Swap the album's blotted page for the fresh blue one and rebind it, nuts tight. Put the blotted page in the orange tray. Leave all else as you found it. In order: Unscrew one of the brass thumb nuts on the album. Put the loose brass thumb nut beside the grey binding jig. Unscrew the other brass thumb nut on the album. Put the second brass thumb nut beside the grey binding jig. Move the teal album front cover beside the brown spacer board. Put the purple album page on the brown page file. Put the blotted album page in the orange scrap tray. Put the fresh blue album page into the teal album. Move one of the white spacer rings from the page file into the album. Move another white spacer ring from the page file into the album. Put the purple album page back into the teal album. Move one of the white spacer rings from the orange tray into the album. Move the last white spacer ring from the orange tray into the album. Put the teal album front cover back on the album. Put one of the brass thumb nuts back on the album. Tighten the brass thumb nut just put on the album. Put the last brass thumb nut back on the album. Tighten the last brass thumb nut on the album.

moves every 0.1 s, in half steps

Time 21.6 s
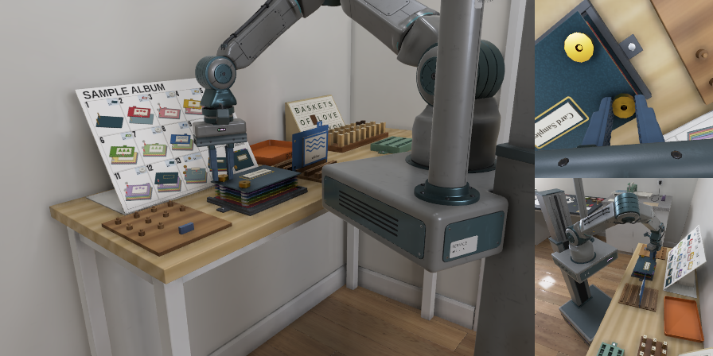C516 R473570483500600499409499458023e540462514

R502500506502372499500e507538531
R502500506503372498500
R502500506503372498500e508538529
R502500506503372498500
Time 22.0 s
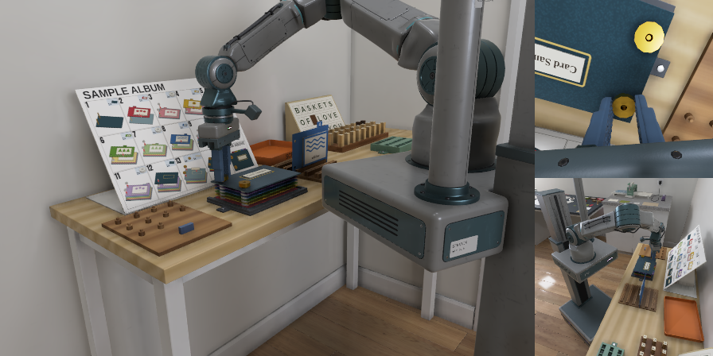C516 R473570482499600499476499403023e542470520

R502502506503372498500
R502502506503378498500e505534521
R503502505503416498500
hold
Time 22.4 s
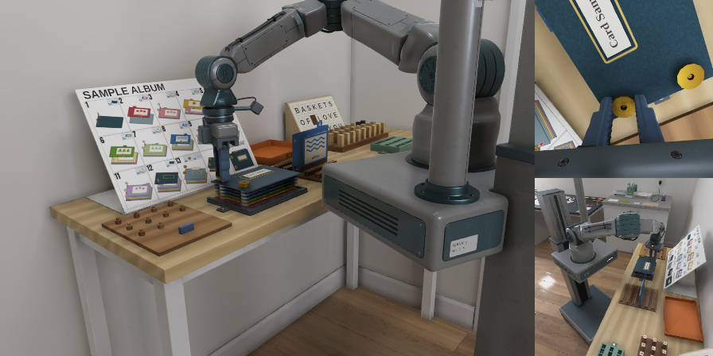C516 R473570482499600499544499410023e543476525

R502502506502492499500
R502502506502500499500
hold
R501500502500500500500
hold
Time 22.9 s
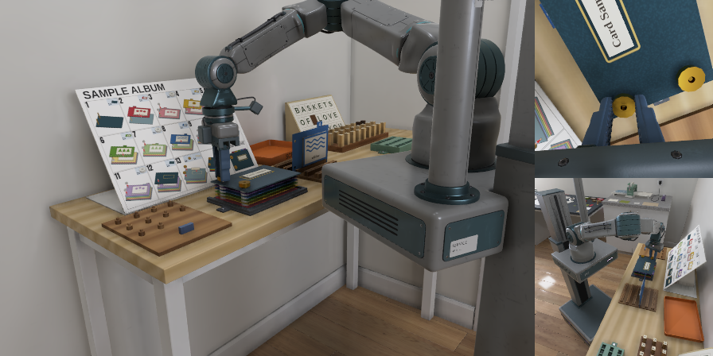C516 R473570482499600499546499411023e543477525

hold
hold
R500500500500500500500
hold
hold
hold
R500500500500500500500
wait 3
R502500503502554499512e495470482
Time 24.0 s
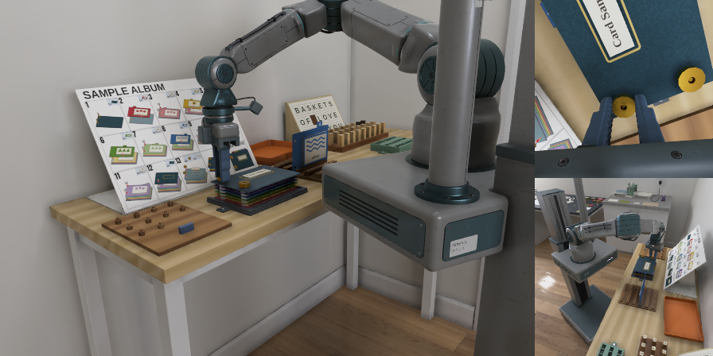C516 R473570482499600499547499412023e543477525

R502500503500604500500
R501500502500628500500e490442461
R501500502498628501500
R500498500501628502500
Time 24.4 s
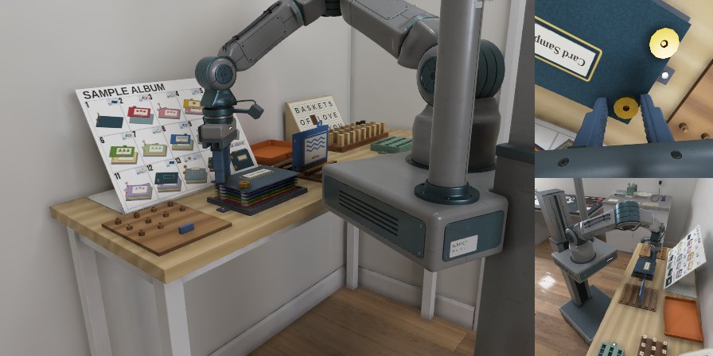C516 R473570483500600500470500405035e541467518

R502498499499628503500
R502498499499628503500e490464468
R500500500498630501500
R499500498498628501500
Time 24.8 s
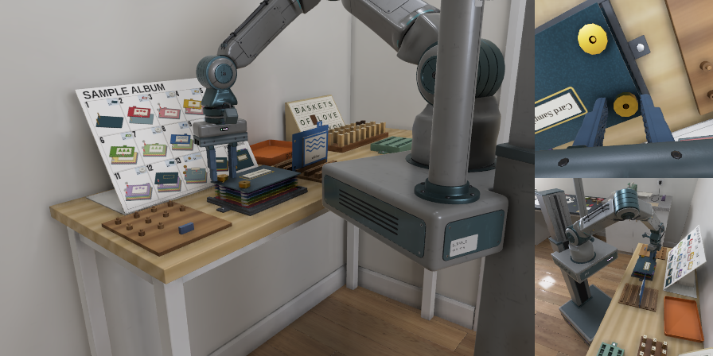C516 R473570483500600500407500464035e539459511

R499500498500628500500
R502498499500628500500
R500500500498628501500
R500500500499628503500
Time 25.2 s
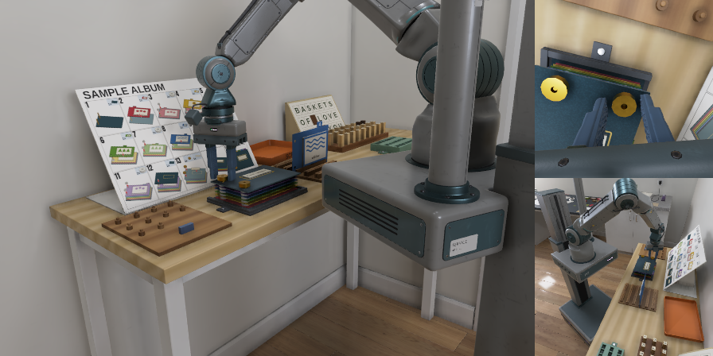C516 R473570483500600500414500550035e536452502

R502500499500628500500e488476458
R502498499500628500500
R502500499498628501500
R500498500498628501500
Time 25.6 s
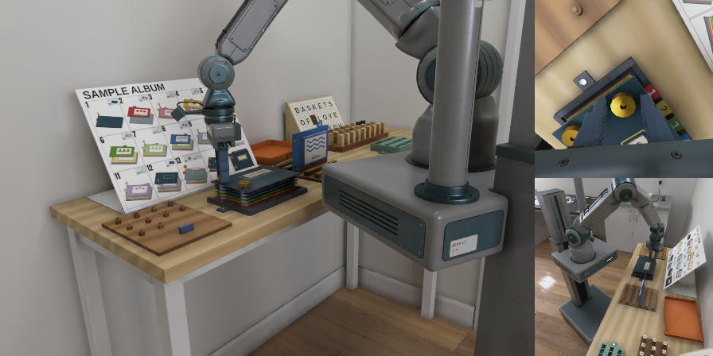C516 R473570483500600500486500599035e533447493

R502500499500628500500
R500500500500628500500
R501500497500626500500
R501498497498626501500
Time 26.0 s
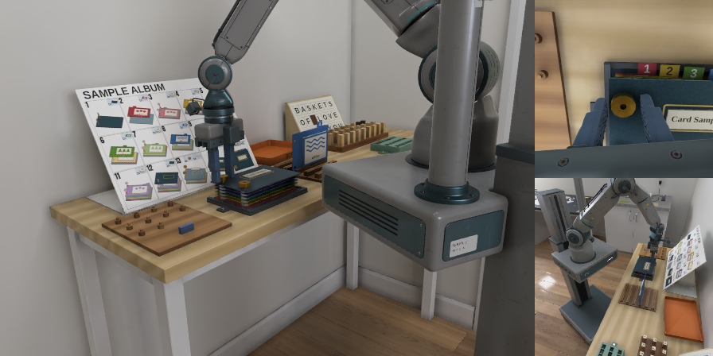C516 R473570483500600500568500573035e530443483

R502500499498628501500
R500500500500628500500
R500500500500612500465e489496466
R499500498500528500500
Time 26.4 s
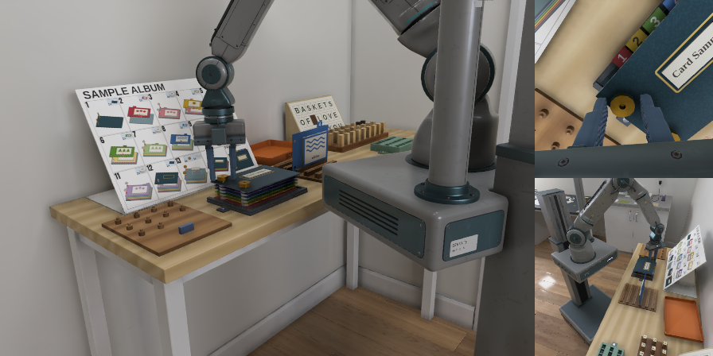C516 R473570483500600500600500496026e527442474

R501500502500436500500
R501500502500382500500
R501500502502372499500
R501500502502372499500
